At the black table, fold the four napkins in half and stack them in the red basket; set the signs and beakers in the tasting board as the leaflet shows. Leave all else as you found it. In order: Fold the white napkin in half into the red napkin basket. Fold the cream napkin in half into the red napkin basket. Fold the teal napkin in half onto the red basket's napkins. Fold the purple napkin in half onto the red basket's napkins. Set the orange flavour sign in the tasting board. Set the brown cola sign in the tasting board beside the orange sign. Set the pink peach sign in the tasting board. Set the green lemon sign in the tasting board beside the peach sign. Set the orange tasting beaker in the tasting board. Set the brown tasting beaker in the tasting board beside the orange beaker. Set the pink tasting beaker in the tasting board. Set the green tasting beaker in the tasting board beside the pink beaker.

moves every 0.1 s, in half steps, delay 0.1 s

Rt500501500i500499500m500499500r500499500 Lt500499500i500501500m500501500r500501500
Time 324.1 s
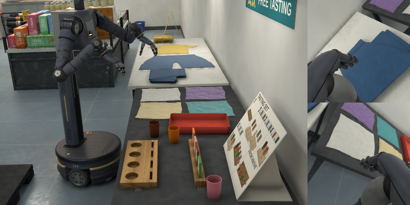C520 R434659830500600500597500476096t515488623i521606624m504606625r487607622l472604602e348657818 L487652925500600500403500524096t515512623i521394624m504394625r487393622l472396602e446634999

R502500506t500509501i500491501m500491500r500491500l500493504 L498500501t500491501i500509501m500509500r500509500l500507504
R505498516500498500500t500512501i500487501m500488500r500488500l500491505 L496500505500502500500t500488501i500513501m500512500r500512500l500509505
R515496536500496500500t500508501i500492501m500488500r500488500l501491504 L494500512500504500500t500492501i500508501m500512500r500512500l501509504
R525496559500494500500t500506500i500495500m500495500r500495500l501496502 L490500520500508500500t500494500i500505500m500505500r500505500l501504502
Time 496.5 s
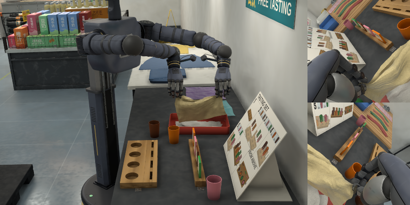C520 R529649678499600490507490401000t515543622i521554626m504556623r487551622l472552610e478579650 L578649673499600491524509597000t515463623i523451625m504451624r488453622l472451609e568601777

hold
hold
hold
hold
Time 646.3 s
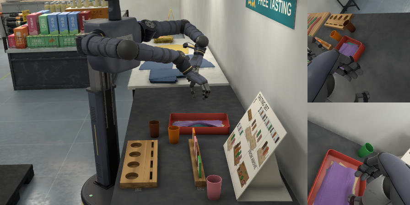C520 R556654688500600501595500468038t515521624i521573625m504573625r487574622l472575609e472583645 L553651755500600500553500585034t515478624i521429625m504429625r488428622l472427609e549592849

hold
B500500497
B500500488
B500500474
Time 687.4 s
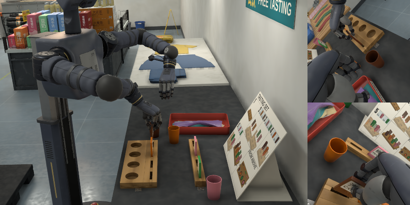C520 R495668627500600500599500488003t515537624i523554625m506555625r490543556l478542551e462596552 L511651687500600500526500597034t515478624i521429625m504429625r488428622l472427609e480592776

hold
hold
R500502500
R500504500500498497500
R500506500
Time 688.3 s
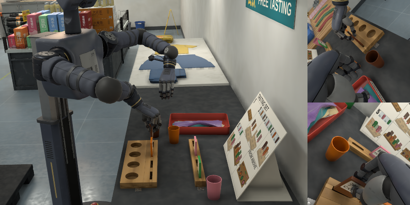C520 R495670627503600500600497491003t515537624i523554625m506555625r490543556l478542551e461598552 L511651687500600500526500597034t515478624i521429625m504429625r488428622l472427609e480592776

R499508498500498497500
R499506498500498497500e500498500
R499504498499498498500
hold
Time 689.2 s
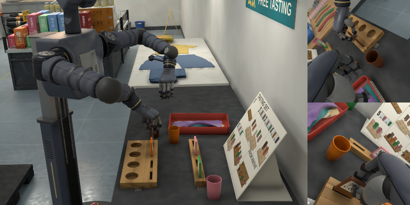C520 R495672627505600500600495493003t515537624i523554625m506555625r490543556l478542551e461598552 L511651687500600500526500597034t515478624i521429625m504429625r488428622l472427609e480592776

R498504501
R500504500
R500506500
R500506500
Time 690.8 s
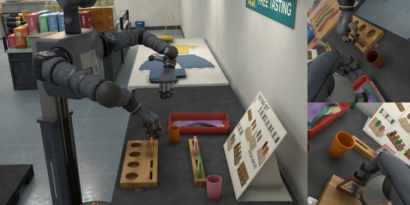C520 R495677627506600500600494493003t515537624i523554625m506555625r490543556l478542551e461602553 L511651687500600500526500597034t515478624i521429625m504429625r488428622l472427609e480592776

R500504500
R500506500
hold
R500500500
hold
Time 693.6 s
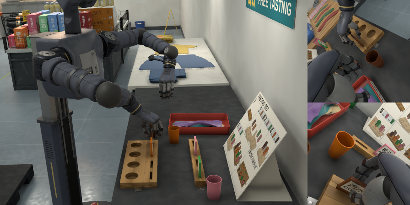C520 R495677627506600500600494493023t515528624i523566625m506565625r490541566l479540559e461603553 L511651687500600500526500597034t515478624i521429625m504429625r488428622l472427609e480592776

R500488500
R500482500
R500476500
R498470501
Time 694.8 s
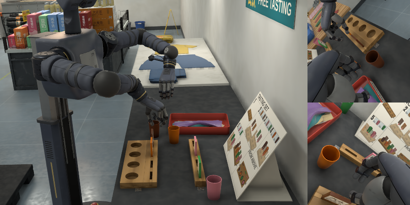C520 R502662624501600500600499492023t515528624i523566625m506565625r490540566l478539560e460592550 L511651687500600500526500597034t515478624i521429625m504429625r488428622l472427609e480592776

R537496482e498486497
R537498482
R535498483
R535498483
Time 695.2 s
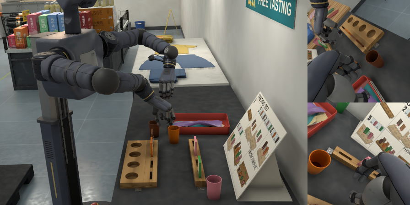C520 R509661620500600499600500492023t515528624i523566625m506565625r490540566l478539560e460589549 L511651687500600500526500597034t515478624i521429625m504429625r488428622l472427609e480592776

R537498482
R537498482
R535500483
R535500483
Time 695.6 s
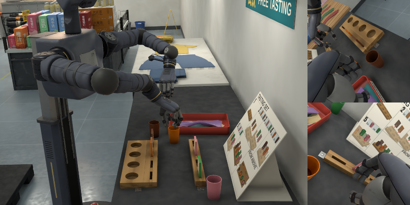C520 R517661616500600499600500492023t515528624i523566625m506565625r490540566l478539560e459589548 L511651687500600500526500597034t515478624i521429625m504429625r488428622l472427609e480592776

R535500483e504492505
R535498483
R535498483
R535500483
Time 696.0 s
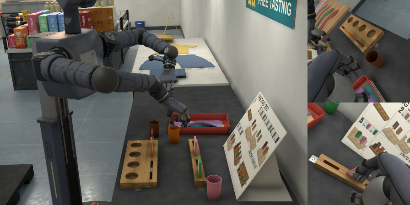C520 R525661612500600499600500492023t515528624i523566625m506565625r490540566l478539560e459588548 L511651687500600500526500597034t515478624i521429625m504429625r488428622l472427609e480592776

R535500483
R535500480
R534502482
R535504483
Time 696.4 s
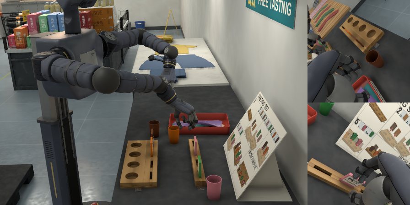C520 R532661608500600499600500492023t515528624i523566625m506565625r490540566l478539560e460588549 L511651687500600500526500597034t515478624i521429625m504429625r488428622l472427609e480592776

R535508483
R533512484e510502513
R527520486
R521526488
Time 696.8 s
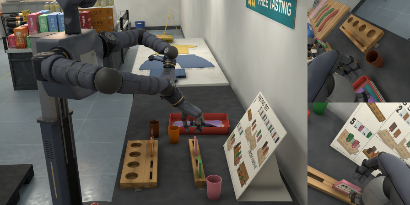C520 R540663605500600499600500492023t515528624i523566625m506565625r490540566l478539560e461589551 L511651687500600500526500597034t515478624i521429625m504429625r488428622l472427609e480592776

R512534493
R503536498
R500538500
R500534500
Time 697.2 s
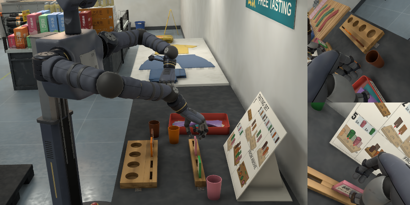C520 R542670604500600499600500492023t515528624i523566625m506565625r490540566l478539560e462593552 L511651687500600500526500597034t515478624i521429625m504429625r488428622l472427609e480592776

R500528500
R499522498
R499516498
R500510500
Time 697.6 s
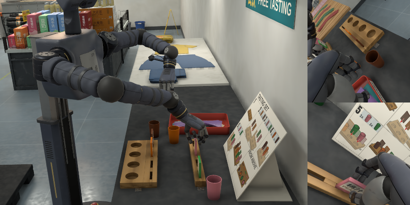C520 R542676604500600499600500492023t515528624i523566625m506565625r490540566l478539560e463598553 L511651687500600500526500597034t515478624i521429625m504429625r488428622l472427609e480592776

hold
hold
hold
Rt500504500i500495500m500495500
hold
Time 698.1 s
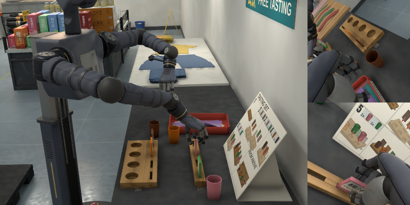C520 R542677604500600499600499492023t515528624i523566625m506565625r490540566l478539560e463599554 L511651687500600500526500597034t515478624i521429625m504429625r488428622l472427609e480592776

Rt500504500i500495500m500495500
Rt500503500i500495500m500495500
Rt500503500i500495500m500495500
Rt500503500i500494500m500495500
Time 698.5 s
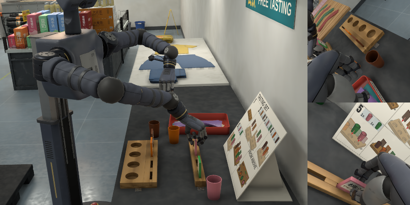C520 R542677604500600499600499492011t515533624i523559626m506558625r490540566l478539560e463599554 L511651687500600500526500597034t515478624i521429625m504429625r488428622l472427609e480592776

Rt500504500i500494500m500495500
Rt500502501i500494500m500499500
Rt501505498i500498498m500498498l500500499
Rt501512496i499496497m500495497r500500497l501500497
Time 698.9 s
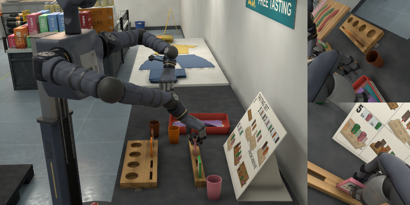C520 R542677604501600499600499492006t515534625i524553626m506555626r490540566l478539560e463599554 L511651687500600500526500597034t515478624i521429625m504429625r488428622l472427609e480592776

Rt502518493i498494496m500492496
Rt502516494r500500497l501501497
Ri498492497m499492496r500500497l501500497
Rl501500498
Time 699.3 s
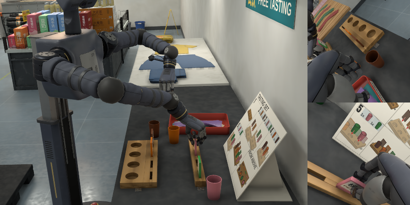C520 R542677604500600499600499492004t515536624i523554625m507555625r490540563l479539556e463599554 L511651687500600500526500597034t515478624i521429625m504429625r488428622l472427609e480592776

Rr500500497l500500498
hold
Rr500501497l500500498
hold
Rr500501498l500501498
hold
R500492500r499501498
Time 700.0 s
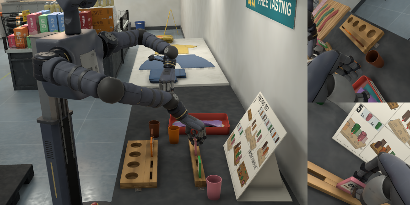C520 R542677604501600499600499492004t515536624i523554625m506554625r490541558l479540552e463599554 L511651687500600500526500597034t515478624i521429625m504429625r488428622l472427609e480592776

R500486500
R499484498r499501499l500501499e503484500
R497484500
R498482501
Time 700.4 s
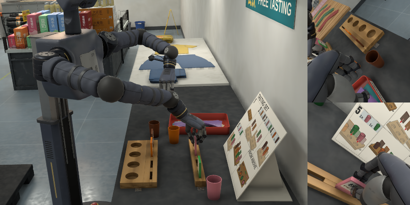C520 R542675604500600499600500492004t515536624i523554625m506554625r490542556l478541551e463597553 L511651687500600500526500597034t515478624i521429625m504429625r488428622l472427609e480592776

R500482500
R499480498
R494478499
R491476502
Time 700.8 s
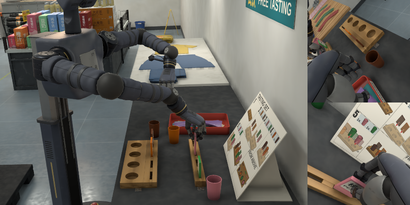C520 R542671604500600499600499492003t515536624i524554625m506554625r490542556l478541551e462594553 L511651687500600500526500597034t515478624i521429625m504429625r488428622l472427609e480592776

R487476500
R480480497
R470482490
R456484479
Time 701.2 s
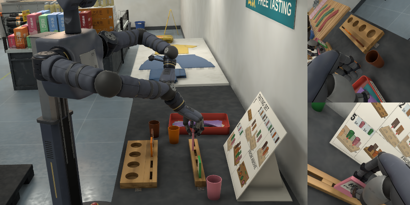C520 R539666604501600499600499492003t515536624i524554625m506554625r490542556l478541551e461592550 L511651687500600500526500597034t515478624i521429625m504429625r488428622l472427609e480592776

R446488466501500502500e463484455
R448496459e461482457
R456498456e462488461
R462500454
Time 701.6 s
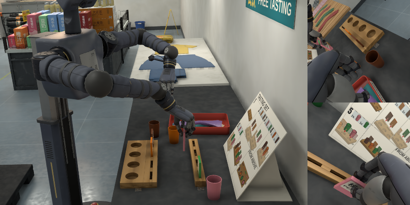C520 R529664598500600500600500492003t515536624i524554625m506554625r490542556l478541551e453589542 L511651687500600500526500597034t515478624i521429625m504429625r488428622l472427609e480592776

R464500450
R467498447
R467500444
R467500444
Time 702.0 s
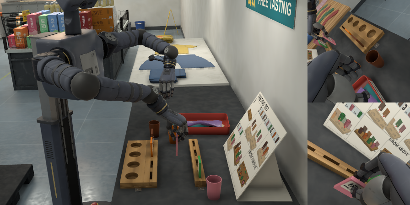C520 R521664587500600500600500492003t515536624i524554625m506554625r490542556l478541551e443588533 L511651687500600500526500597034t515478624i521429625m504429625r488428622l472427609e480592776

R466500446e450488468
R466500446
R466500446
R463504445
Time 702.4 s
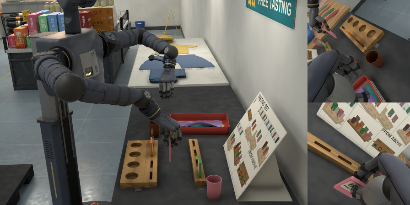C520 R514664577500600500600500492003t515536624i524554625m506554625r490542556l478541551e432586526 L511651687500600500526500597034t515478624i521429625m504429625r488428622l472427609e480591776

R464502447
R460504455
R455506464
R450512475e449500484
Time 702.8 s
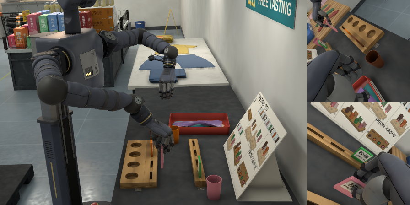C520 R506664565500600500600500492003t515536624i524554625m506554625r490542556l478541551e420586521 L511651687500600500526500597034t515478624i521429625m504429625r488428622l472427609e481591776

R453514485
R467512493
R479510499
R488510501500498503500
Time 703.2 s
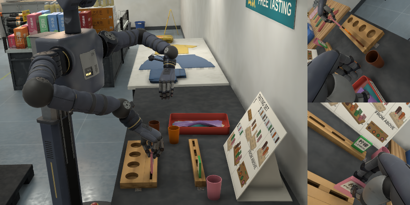C520 R496667561500600500600500492003t515536624i524554625m506554625r490542556l478541551e410587519 L511651687500600500526500597034t515478624i521429625m504429625r488428622l472427609e480591776

R493506501
R497502500500500500500
hold
hold
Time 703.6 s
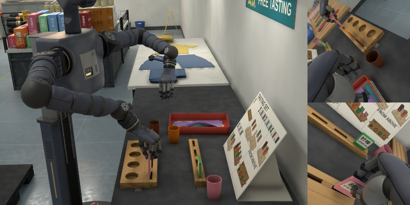C520 R494669561499600500600501492003t515536624i524554625m506554625r490542556l478541551e409588519 L511651687500600500526500597034t515478624i521429625m504429625r488428622l472427609e480591776

hold
R500502500
R500502500500498500500
R500504500499498498500
R502506499499498498500
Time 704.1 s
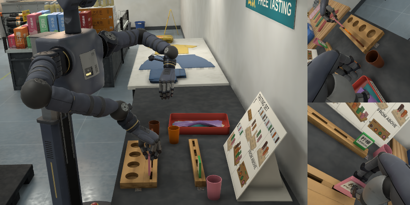C520 R494669561499600500600501493003t515536624i524554625m506554625r490542556l478541551e409588519 L511651687500600500526500597034t515478624i521429625m504429625r488428622l472427609e480591776

R500508500499496498500
R501508502499496498500
R500506500499498498500
R502506499500498497500
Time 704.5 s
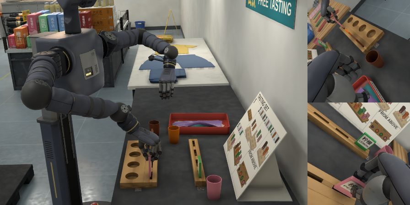C520 R494670561501600499600499495003t515536624i524554625m506554625r490542556l478541551e409589519 L511651687500600500526500597034t515478624i521429625m504429625r488428622l472427609e480591776

R502506499500498497500
R500504500499498498500
hold
hold
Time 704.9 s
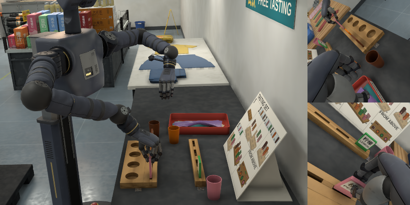C520 R494672561502600499600498497003t515536624i524554625m506554625r490542556l478541551e409590519 L511651687500600500526500597034t515478624i521429625m504429625r488428622l472427609e480591776

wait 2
R500502500
R500504500500498500500
R500504500
R500504500
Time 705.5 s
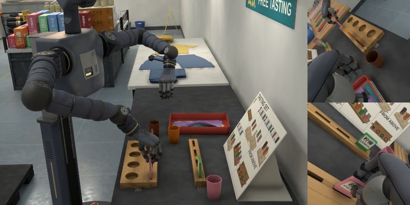C520 R494672561502600498600498497003t515536624i524554625m506554625r490542556l478541551e409590519 L511651687500600500526500597034t515478624i521429625m504429625r488428622l472427609e480591776

R498506501
R498506501
R500506500
R502506499
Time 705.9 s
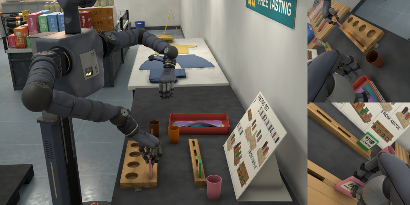C520 R494673561502600498600498498003t515536624i524554625m506554625r490542556l478541551e410591519 L511651687500600500526500597034t515478624i521429625m504429625r488428622l472427609e480591776

R500508500
R498508501
R498508501
R500508500
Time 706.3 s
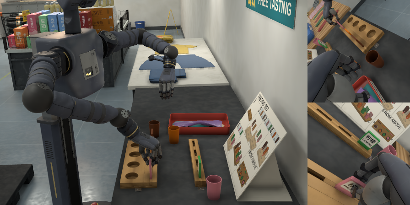C520 R494675561502600498600498498003t515536624i524554625m506554625r490542556l478541551e410592519 L511651687500600500526500597034t515478624i521429625m504429625r488428622l472427609e480591776

R500506500
R500504500
R500504500
R500504500
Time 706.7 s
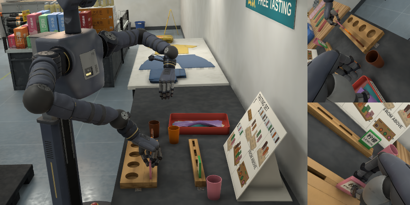C520 R494677561502600498600498498003t515536624i524554625m506554625r490542556l478541551e410592519 L511651687500600500526500597034t515478624i521429625m504429625r488428622l472427609e480591776

R500504500
hold
R500504500
hold
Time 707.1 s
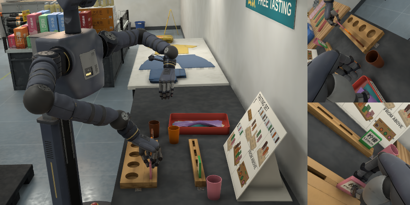C520 R494677561502600498600498498003t515536624i524554625m506554625r490542556l478541551e410593519 L511651687500600500526500597034t515478624i521429625m504429625r488428622l472427609e480591776

R499506498
hold
R500500500
hold
hold
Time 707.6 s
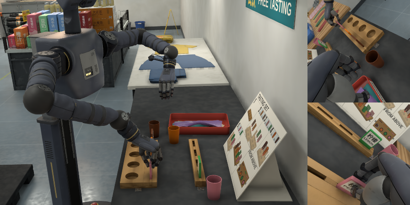C520 R494677561502600498600498498003t515536623i524554625m506554625r490542556l478541551e411593519 L511651687500600500526500597034t515478624i521429625m504429625r488428622l472427609e480591776

Rt501515495m499493497r500501500
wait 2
Rt501513496i499493498m500494498
R497502500t500505498i500497499m500498499
Rt500499500i500501500m500501500
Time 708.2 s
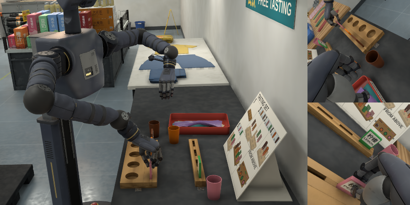C520 R495677561502600498600498498004t515536624i524554626m506554625r490543556l478541551e411593519 L511651687500600500526500597034t515478624i521429625m504429625r488428622l472427609e480591776

Rt500498500i500502500m500502500
Rt500497500i500503500m500503500
R502500499t500496500i500504500m500504500
Rt500494500i500509500m500509500r500500503l501498502
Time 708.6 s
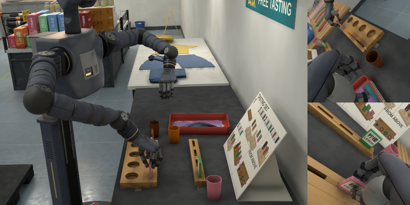C520 R494677561502600498600498498009t515533624i524557625m506557625r490543556l478541551e410593519 L511651687500600500526500597034t515478624i521429625m504429625r488428622l472427609e480591776

Rt500496500r500498506l501498505
Rr500499503l500499504
Ri500502500r500498505l500500503
Rr500499505
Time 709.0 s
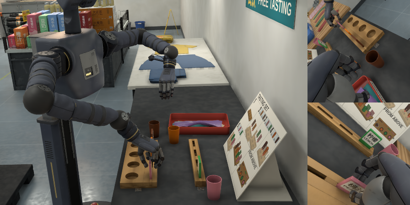C520 R494677561502600498600498498022t515528624i524565625m506565625r490542561l478539555e410593519 L511651687500600500526500597034t515478624i521429625m504429625r488428622l472427609e480591776

Rt500500501l501500502
hold
Rr500500501l500500502
Rl500500502
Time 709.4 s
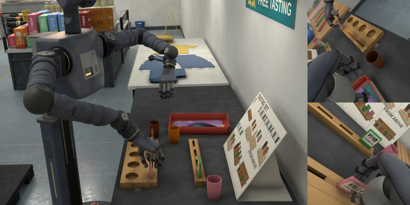C520 R494677561502600498600498498023t515528625i524565625m506565625r490541565l479539557e410593519 L511651687500600500526500597034t515478624i521429625m504429625r488428622l472427609e480591776

hold
hold
hold
R500498500
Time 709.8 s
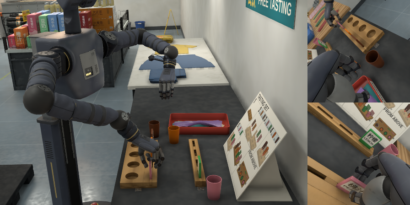C520 R494677561502600498600498498023t515528625i524565625m506565625r490540566l478539559e410593519 L511651687500600500526500597034t515478624i521429625m504429625r488428622l472427609e480591776

R500494500
R498488501
R498482501
R500474500
